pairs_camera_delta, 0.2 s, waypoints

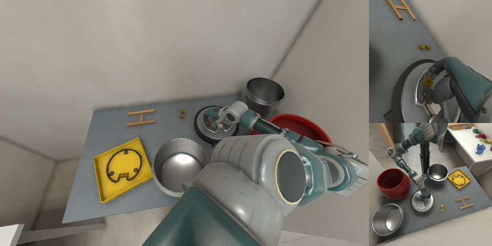R 140 2 760, 1 56 83, -59 -67 46, 34, tips 15 22 125, 24 71 125, 6 71 125, -10 40 62, -22 40 55. Base. Head -48 56. Camera 734, 0 -56 -83

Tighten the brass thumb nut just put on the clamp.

position x=-1 y=-1 z=+0 rotation rx=-0.2 ry=-11.3 rz=-16.7 grip=-1 thumb thumb_x=+0 thumb_y=+0 thumb_z=+0 index index_x=+0 index_y=+0 index_z=+0 middle middle_x=+0 middle_y=+0 middle_z=+0 ring ring_x=+0 ring_y=-1 ring_z=+2 little little_x=+0 little_y=+0 little_z=+1 | base forward=+0 left=+0 turn_left=+0.0 | head pan=+0.1 tilt=+0.0
